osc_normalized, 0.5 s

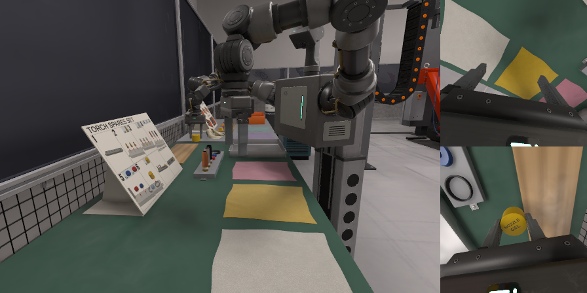R 511 -394 101, 1 0 -100, 95 -32 1, 48. L 504 383 217, 0 0 -100, 0 -100 0, 110. Base. Camera 667 945 349, -21 -95 -23, -97 22 -3

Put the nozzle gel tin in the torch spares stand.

[-0.363, 0.491, 0.020, -0.005, 0.003, -0.015, 0.29, 0.000, 0.000, 0.000, 0.000, 0.000, 0.000, -1.00, 0.000, 0.000, 0.000]
